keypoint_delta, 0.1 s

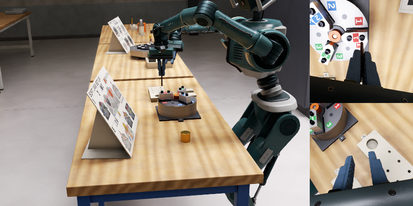R 65 494 2155, -26 77 -58, -91 1 42, 26. L 21 486 1874, 0 100 -1, -99 0 16, 6. Base. Camera 692, -1 32 95, 100 2 0

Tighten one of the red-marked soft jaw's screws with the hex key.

R500500500 L500500500505500498494500500 B500500500
